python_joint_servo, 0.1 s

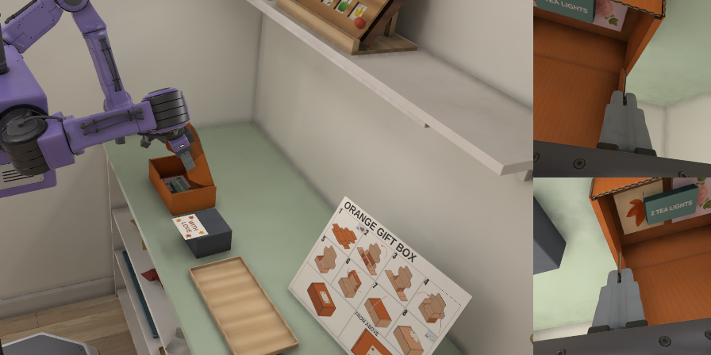R joints 104 14 60 95 -83 -71 114, 545 -17 969, 39 -3 -92, 13 99 2, 2. L joints 133 2 13 121 12 42 -30, 543 178 965, 71 1 -70, -3 100 -2, 2. Torso joints 835. Base. Camera -108 -1369 1874, 49 70 -53, 85 -52 9
right.servo_j([1.822, 0.246, 1.040, 1.654, -1.450, -1.243, 1.986])
right.gripper.move(0.002)
left.servo_j([2.316, 0.029, 0.229, 2.114, 0.217, 0.734, -0.531])
left.gripper.move(0.002)
torso.move(0.835)
base.move(0.000, 0.000, 0.000)

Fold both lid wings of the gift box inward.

right.servo_j([1.843, 0.204, 0.938, 1.798, -1.751, -1.234, 2.314])
right.gripper.move(0.000)
left.servo_j([2.177, 0.003, 0.214, 2.154, -0.065, 1.134, -0.484])
left.gripper.move(0.000)
